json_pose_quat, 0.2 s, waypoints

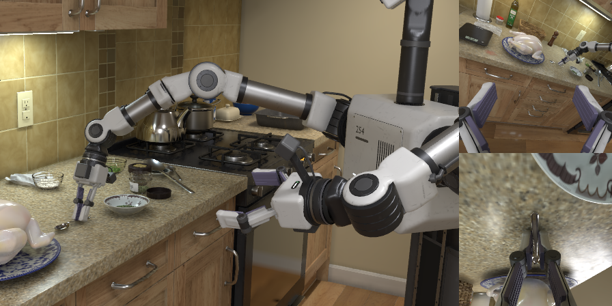R 745 -382 18, 29 31 -91, -73 69 0, 7. L 612 355 274, 54 -82 -16, -73 -56 39, 96. Camera 966 1229 554, -35 -91 -22, -93 35 4
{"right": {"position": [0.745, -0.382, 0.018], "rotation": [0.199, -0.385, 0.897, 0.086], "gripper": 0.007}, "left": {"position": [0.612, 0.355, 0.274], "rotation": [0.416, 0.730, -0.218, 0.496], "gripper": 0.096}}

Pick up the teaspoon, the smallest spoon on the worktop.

{"right": {"position": [0.745, -0.382, 0.017], "rotation": [0.199, -0.385, 0.897, 0.087], "gripper": 0.000}}
